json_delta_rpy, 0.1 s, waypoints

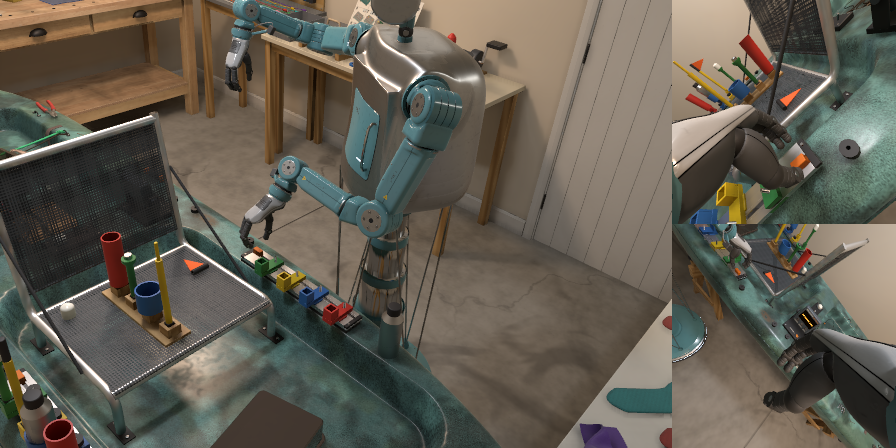R 363 -459 308, -23 -20 -95, 73 61 -31, 44, tips 15 17 125, 23 76 125, 7 76 126. L 409 39 49, 2 -2 -100, -91 -42 -1, 41, tips 15 -19 124, 24 -75 125, 6 -75 126. Base. Camera 662 1452 1066, -27 -79 -55, -96 28 6

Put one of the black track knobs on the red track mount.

{"right": {"position": {"x": -0.3, "y": 0.0, "z": -0.1}, "rotation": {"roll": 0.1, "pitch": -0.1, "yaw": 0.0}, "grip": 0.45, "thumb": {"thumb_x": 0.1, "thumb_y": 0.1, "thumb_z": 0.0}, "index": {"index_x": 1.0, "index_y": -0.3, "index_z": 0.0}, "middle": {"middle_x": 0.0, "middle_y": -0.3, "middle_z": 0.0}}, "left": {"position": {"x": 5.7, "y": -36.1, "z": 6.0}, "rotation": {"roll": 0.4, "pitch": 0.5, "yaw": -24.4}, "grip": 0.44, "thumb": {"thumb_x": 0.1, "thumb_y": 0.9, "thumb_z": 0.0}, "index": {"index_x": 0.0, "index_y": -0.5, "index_z": 0.0}, "middle": {"middle_x": 0.0, "middle_y": 0.1, "middle_z": 0.0}}, "base": {"forward": 0.0, "left": 0.1, "turn_left": 0.1}}
